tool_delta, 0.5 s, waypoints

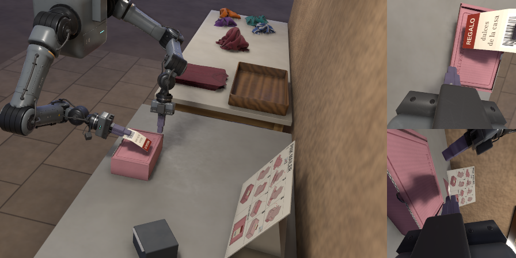R -163 858 1347, 97 21 -14, 21 -98 -3, 0. L -36 876 1433, -2 95 -32, -98 4 18, 0. Base. Camera 1013, 6 51 86, 99 -12 0

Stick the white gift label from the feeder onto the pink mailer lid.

R544458504499496501499 L500500500500500500501 B500500500
